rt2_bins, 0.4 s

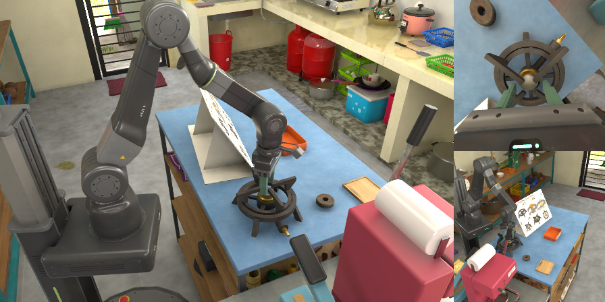R 512 56 110, -1 0 -100, -44 -90 0, 56. Base. Camera 374 -816 839, 2 82 -57, 100 -5 -3

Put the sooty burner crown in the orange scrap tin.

0 161 130 168 128 128 145 126 128 128 128
